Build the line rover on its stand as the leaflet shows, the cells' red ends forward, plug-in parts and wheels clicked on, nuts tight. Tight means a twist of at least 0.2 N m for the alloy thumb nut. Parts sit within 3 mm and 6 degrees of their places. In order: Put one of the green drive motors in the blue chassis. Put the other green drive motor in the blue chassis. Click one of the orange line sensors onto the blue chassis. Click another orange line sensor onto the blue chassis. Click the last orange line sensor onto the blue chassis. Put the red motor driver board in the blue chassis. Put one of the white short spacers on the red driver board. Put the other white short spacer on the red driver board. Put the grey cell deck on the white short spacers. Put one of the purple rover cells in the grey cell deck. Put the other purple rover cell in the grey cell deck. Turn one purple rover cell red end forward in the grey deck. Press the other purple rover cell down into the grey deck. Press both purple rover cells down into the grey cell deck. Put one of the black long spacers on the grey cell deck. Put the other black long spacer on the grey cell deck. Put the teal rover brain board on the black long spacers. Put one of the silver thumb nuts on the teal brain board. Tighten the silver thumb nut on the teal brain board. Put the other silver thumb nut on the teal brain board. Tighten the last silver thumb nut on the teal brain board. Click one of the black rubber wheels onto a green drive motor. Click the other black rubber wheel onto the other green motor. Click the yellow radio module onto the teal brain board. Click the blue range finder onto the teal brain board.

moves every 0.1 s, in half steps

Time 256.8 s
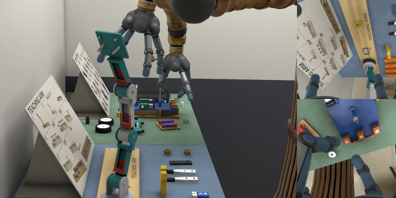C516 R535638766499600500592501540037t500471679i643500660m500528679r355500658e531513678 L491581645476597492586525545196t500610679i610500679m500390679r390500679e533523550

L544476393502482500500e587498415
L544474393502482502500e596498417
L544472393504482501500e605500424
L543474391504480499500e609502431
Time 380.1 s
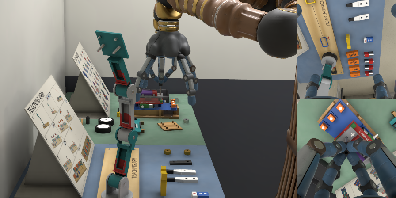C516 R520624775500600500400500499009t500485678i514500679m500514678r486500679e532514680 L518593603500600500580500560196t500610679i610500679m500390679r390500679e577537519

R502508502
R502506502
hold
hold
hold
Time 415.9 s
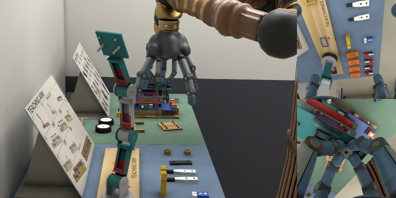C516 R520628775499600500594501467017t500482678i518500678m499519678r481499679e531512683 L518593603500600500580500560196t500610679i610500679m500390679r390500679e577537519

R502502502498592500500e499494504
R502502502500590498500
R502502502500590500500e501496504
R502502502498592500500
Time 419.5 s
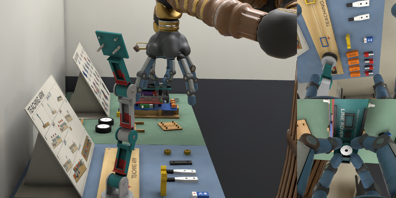C516 R520627775500600500556500583030t500475679i525500679m500524678r476499679e531512682 L518593603500600500580500560196t500610679i610500679m500390679r390500679e577537519

R502500502500406500500
R502498502500408500500e502504498
R502500502500408500500
R502500502498406500500
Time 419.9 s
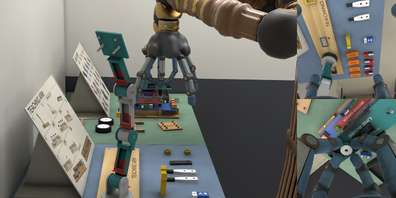C516 R520627775500600500487500599030t500475679i525500679m500524678r476499679e531513682 L518593603500600500580500560196t500610679i610500679m500390679r390500679e577537519

R502500502500406500500e500510498
R500500502500406500500
R500500502500406500500e500506500
R503500504500408500500
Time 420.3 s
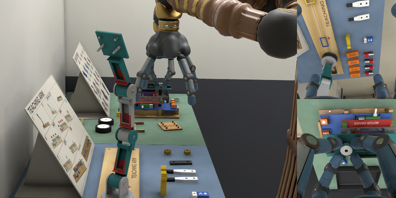C516 R520627775500600500424500565030t500475679i525500679m500524678r476499679e531515681 L518593603500600500580500560196t500610679i610500679m500390679r390500679e577537519

R503498504500408500500
R502500502500406500500e501510496
R502500502500406500500
R502500502500406500500e501508496
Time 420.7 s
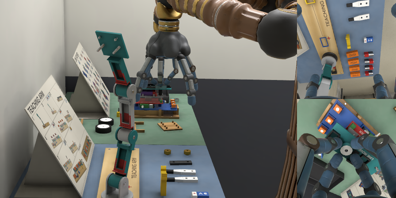C516 R520627775500600500400500499030t500475679i525500679m500524678r476499679e531517680 L518593603500600500580500560196t500610679i610500679m500390679r390500679e577537519

R502500502500406500500
R502500502500408500500e501510496
R503500504500408500500
R503500504500406500500e500512498
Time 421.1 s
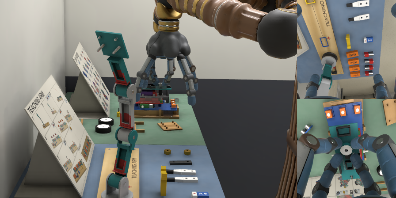C516 R520627775500600500426500433030t500475679i525500679m500524678r476499679e531519680 L518593603500600500580500560196t500610679i610500679m500390679r390500679e577537519

R502500502500406500500
R502500502500412500500e503510493
R502504502500442500500
R502508502
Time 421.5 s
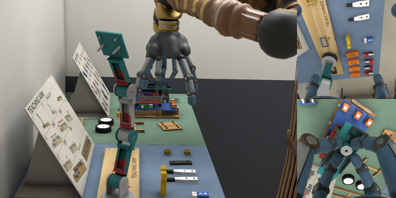C516 R520627775500600500478500402030t500475679i525500679m500524678r476499679e532521679 L518593603500600500580500560196t500610679i610500679m500390679r390500679e577537519

R503508504
Rt500503500i498500501m500499501r502501500
Rt500506500i496500501m500496501r505501500
Ri496500500m500495500r505500500
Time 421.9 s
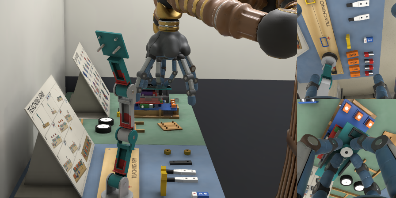C516 R520628776500600500479500402026t500478679i522500679m500524679r477500679e531522679 L518593603500600500580500560196t500610679i610500679m500390679r390500679e577537519

Rt500506500i494500500m500494500r506500500
Rt500502499i499500499m500498499r502500499
Rt500505497i492500496m500492496r508500496
Rt500510494i486500492m500486492r514500492
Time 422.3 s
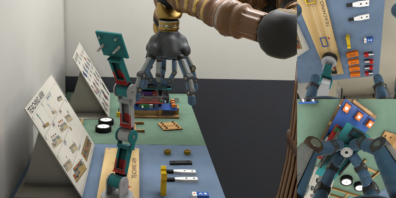C516 R520628776500600500479500402020t500480679i520500679m500521679r480500679e531522679 L518593603500600500580500560196t500610679i610500679m500390679r390500679e577537519

Rt500513492i481500489m500481489r519500489
R502500502500504502500t500512493m500482490
R502498502500536502500i483500490r517500490
R502498502500572500500e499490504
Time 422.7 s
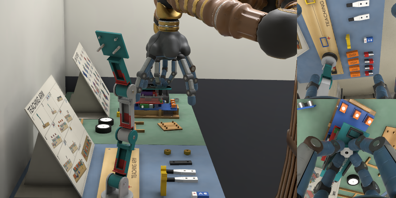C516 R520628776500600500460500408018t500482678i519499678m502520678r481502678e532522679 L518593603500600500580500560196t500610679i610500679m500390679r390500679e577537519

R502498502498590500500m498483491r517498491
R502498502498594500500e497488507
R500498502500594500500
R500498502500594500500i483503491m497483491r516496491e500488502
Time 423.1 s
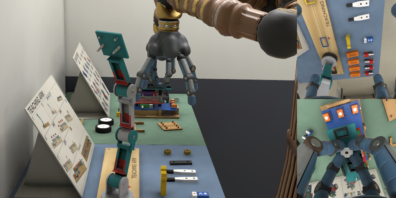C516 R520628775500600500409500458018t500482678i519499678m502519678r481502678e531519680 L518593603500600500580500560196t500610679i610500679m500390679r390500679e577537519

R502498502500594500500
R502498502498594500500e499488504
R500498502498592500500
R500498502500592500500e499488506
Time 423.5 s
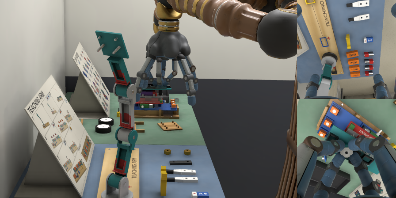C516 R520628775500600500404500528018t500481678i519499678m501519678r481501678e531517681 L518593603500600500580500560196t500610679i610500679m500390679r390500679e577537519

R502498502500594500500i483504491m496484491
R502498502500594500500e499490506
R503500504500594500500
R503498504500594500500e499492504
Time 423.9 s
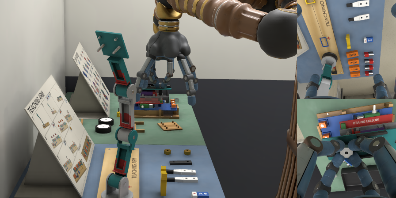C516 R520628775500600500447500585018t500481678i519500678m501519678r481501678e531514682 L518593603500600500580500560196t500610679i610500679m500390679r390500679e577537519

R502498502500594500500
R503500504500594502500e500494502
R503498504500592502500r517496490
R502498502500592500500e501490504
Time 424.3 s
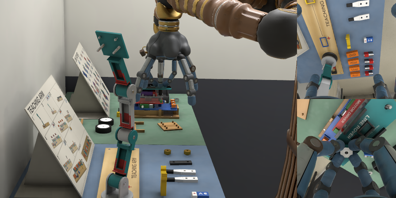C516 R520628775500600500516500599018t500481678i519500678m500519678r481500678e531513683 L518593603500600500580500560196t500610679i610500679m500390679r390500679e577537519

R502500502498594500500
R502498502498594500500e498496502
R503498504500594500500e500496500
R502500502500594500500e500492502
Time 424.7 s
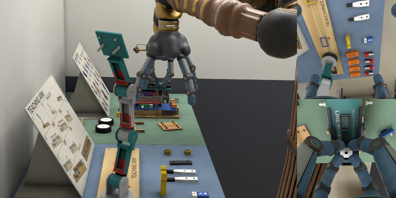C516 R520629776500600500578500562018t500481678i518500678m500519678r481500678e530511684 L518593603500600500580500560196t500610679i610500679m500390679r390500679e577537519

R502498502500594500500
R502498502500592500500e500494502
R502500502500592500500
R502500502500594500500e500494502
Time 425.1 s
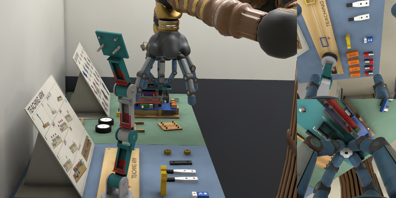C516 R520629775500600500600500495018t500481678i518500678m500519678r481500678e530509685 L518593603500600500580500560196t500610679i610500679m500390679r390500679e577537519

R502498502500594500500
R502498502500594500500e500496502
R500500502500594500500
R500500502500594500500e500496502
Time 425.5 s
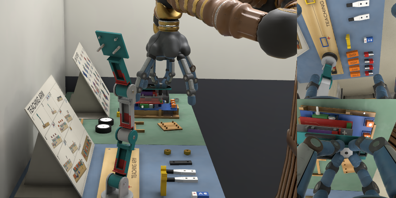C516 R520629775500600500571500430018t500482678i519500678m500519678r481500678e530508685 L518593603500600500580500560196t500610679i610500679m500390679r390500679e577537519

R502498502500592500500
R502498502500592500500e499496506
R500500502500564500500
R500500502500526500500
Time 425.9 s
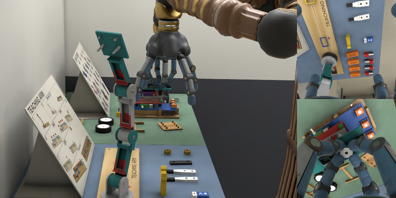C516 R520629775500600500523500403018t500482678i519500678m500519678r481500678e530507686 L518593603500600500580500560196t500610679i610500679m500390679r390500679e577537519

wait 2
Rt500507496i489502494m499489494r511499494
Rt500502499i497500499m500497499r503500499
Rt500499500i501500500m500501500r499500500
Rt500499500i501500500m500501500r499500500
Rt500498500i502500500m499502500r498499500
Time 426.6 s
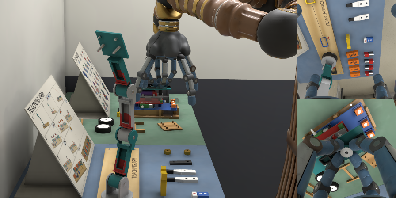C516 R520628775500600500523500403022t500480679i520500679m500521679r479500679e530507686 L518593603500600500580500560196t500610679i610500679m500390679r390500679e577537519

Rt500498500i502500500r498500500
Rt500497500i503500500m500503500r497500500
Ri503500500
Rm500501500r498500500
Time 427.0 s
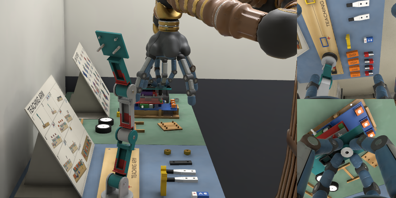C516 R520629775500600500523500403028t500477679i522500678m500524679r477500678e530507686 L518593603500600500580500560196t500610679i610500679m500390679r390500679e577537519

Ri503501501
R505498503i503501501
R505492503
R502488502500488502500
R500490502500452502500i501500500e504492499
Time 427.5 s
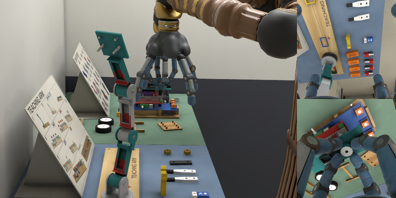C516 R520627775500600500527500404028t500476679i524501679m500524679r476500678e531506685 L518593603500600500580500560196t500610679i610500679m500390679r390500679e577537519

R502496502500420500500
R503500504500408500500t500499500i500499500m500501500r499500500e498508500
R503500504500406500500
R502500502500406500500e500502500
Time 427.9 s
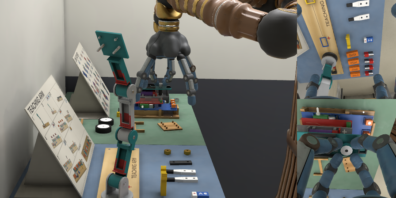C516 R520627776500600500581500441029t500476679i525500679m500524679r476500678e531506685 L518593603500600500580500560196t500610679i610500679m500390679r390500679e577537519

R502500502500406500500
R502498502500408500500
R502500502500408500500e500506498
R500500502500406500500
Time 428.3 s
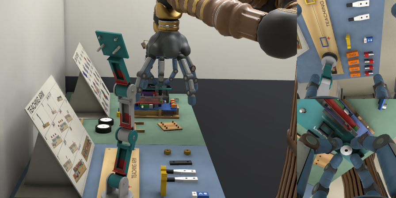C516 R520627775500600500600500509029t500475679i525500679m500525679r475500678e531507685 L518593603500600500580500560196t500610679i610500679m500390679r390500679e577537519

R501500504500406500500e500506498
R503500504500408500500
R502500502498408500500e498506500
R502500502498406500500e498502500
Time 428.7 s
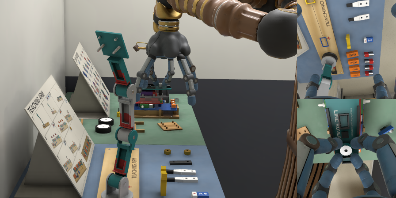C516 R520627775500600500569500573029t500475679i525500679m500525679r475500678e531508684 L518593603500600500580500560196t500610679i610500679m500390679r390500679e577537519

R502500502500406500500
R502500502500406500500e501506496
R502500502500406500500
R503498504500408500500e500504498
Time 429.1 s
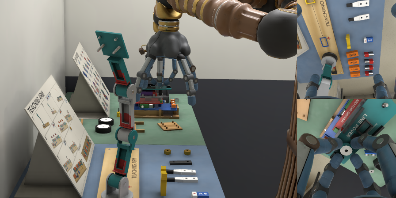C516 R520627775500600500503500600029t500475679i525500679m500525679r475500678e531509684 L518593603500600500580500560196t500610679i610500679m500390679r390500679e577537519

R503500504500408500500
R503500504500406500500e500504500
R502500502500406500500
R502498502498408500500
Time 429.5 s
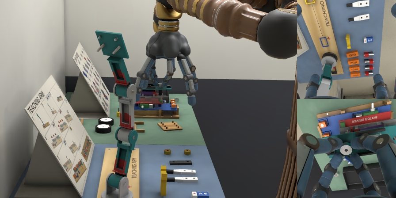C516 R520627775500600500436500577029t500475679i525500679m500525679r475500678e531510683 L518593603500600500580500560196t500610679i610500679m500390679r390500679e577537519

R502498502500408500500e500506498
R502500502500406500500
R502500502500406500500e500504500
R503500504500406500500
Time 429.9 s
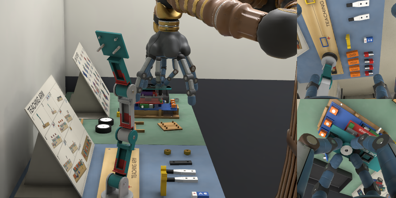C516 R520627775500600500401500515029t500475679i525500679m500525679r475500678e531511683 L518593603500600500580500560196t500610679i610500679m500390679r390500679e577537519

R503500504500408500500
R502500502500408500500e501508496
R502500502500406500500
R502500502500406500500e501508496
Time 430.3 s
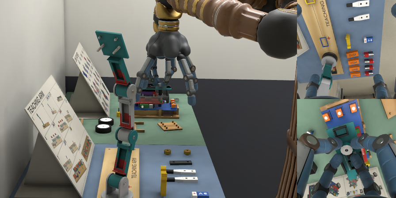C516 R520627776500600500416500446029t500475679i525500679m500525679r475500678e531513682 L518593603500600500580500560196t500610679i610500679m500390679r390500679e577537519

R502500502500406500500
R502498502500408500500e501508496
R502500502500414500500
R502506502500446502500
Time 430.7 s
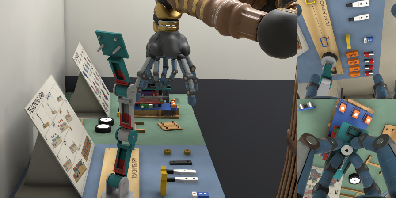C516 R520627775500600500471500404029t500475679i525500679m500525679r475500678e531514682 L518593603500600500580500560196t500610679i610500679m500390679r390500679e577537519

R502512502
hold
Rt500502500i498500500m500497499r502500500
R503500504500500500500t500504501i496500501m500495500r504500501
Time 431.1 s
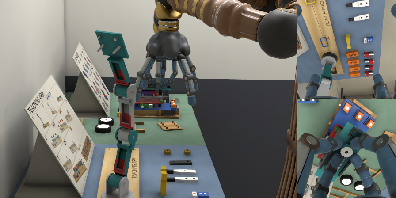C516 R520628775500600500479500402029t500476679i524500678m500524679r476500678e531516681 L518593603500600500580500560196t500610679i610500679m500390679r390500679e577537519

Rt500504500m500495500r504500500
Rt500505500i496500501m500495500r505500500
Rt500506500i501500500m500500499r506500500
Rt500501499i498500499m500497499r502500499
